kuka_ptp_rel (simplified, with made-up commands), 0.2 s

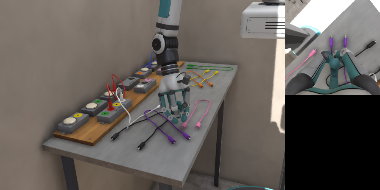R joints -35 52 118 61 28 -17, 320 314 55, -30 30 -91, 94 -8 -34, 21, tips 0 20 115, -4 5 131, 8 12 147, 15 -15 89, -14 -4 147. Torso joints 884. Base. Camera 79 1074 473, 41 -83 -38, -91 -42 -5

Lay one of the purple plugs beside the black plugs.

PTP_REL {A1 -2.13, A2 1.86, A3 -0.75, A4 3.33, A5 -0.73, A6 -2.04}
GRIP(24.4)
